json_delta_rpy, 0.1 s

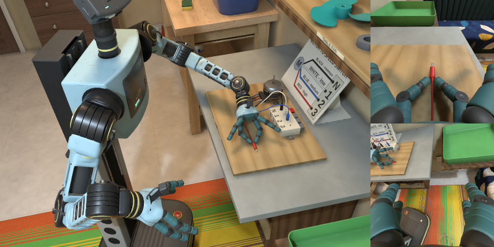R 316 -366 217, 64 42 -64, 40 -90 -19, 112, tips 19 -66 131, 19 66 131, -19 66 131, -19 -66 131. L 493 86 44, 28 -84 -46, -95 -32 -1, 112, tips 19 92 115, 19 -92 115, -19 -11 131, -19 11 131. Base. Camera 470 -852 947, -18 73 -66, 98 17 -8

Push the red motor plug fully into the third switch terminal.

{"left": {"position": {"x": 0.6, "y": -1.6, "z": -0.6}}}
